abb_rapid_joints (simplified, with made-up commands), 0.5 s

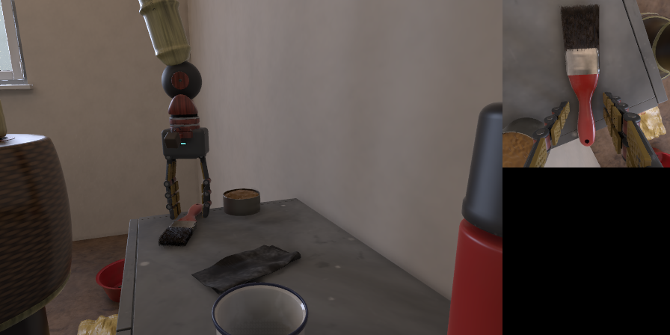R joints 55 30 19 117 1 14 -79, 287 -366 27, 0 0 -100, -39 92 0, 56. Torso joints 256. Camera -284 -832 272, 86 46 -21, 47 -88 -3
MoveAbsJ [55.1,29.5,19.5,117.3,0.9,13.7,-79.0], v10, fine, tool0;
g_MoveTo 56.1;
Set_torso [256.4];

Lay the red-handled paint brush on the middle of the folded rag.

MoveAbsJ [55.1,29.5,19.4,117.2,0.7,14.0,-79.0], v10, fine, tool0;
g_MoveTo 16.1;
